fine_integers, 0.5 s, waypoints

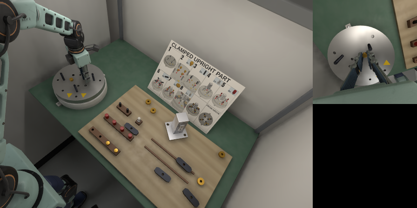R 494 313 98, 0 0 -100, -14 -99 0, 17. Base. Camera 203 -291 821, 48 27 -83, 64 -76 12
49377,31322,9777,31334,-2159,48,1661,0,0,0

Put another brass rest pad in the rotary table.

49387,31336,9616,31343,-2160,58,3280,4,2,0
